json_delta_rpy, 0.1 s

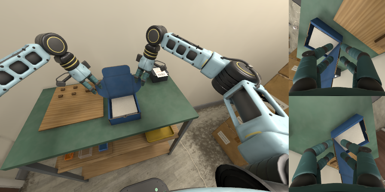R 558 -115 173, 3 30 -95, -82 55 15, 16, tips 19 -16 131, 19 16 131, -19 17 131, -19 -16 131. L 559 112 173, 3 -30 -95, 82 55 -15, 16, tips 18 16 132, 19 -16 131, -19 -16 132, -19 16 131. Base. Head -15 47. Camera 132 -21 521, 66 -18 -73, -26 -97 0

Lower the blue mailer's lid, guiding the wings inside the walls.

{"right": {"position": {"x": 0.5, "y": -1.9, "z": 0.5}, "rotation": {"roll": -0.1, "pitch": -0.4, "yaw": 2.1}}, "left": {"position": {"x": 0.8, "y": 0.9, "z": -0.4}, "rotation": {"roll": -0.1, "pitch": 0.1, "yaw": -2.1}}}
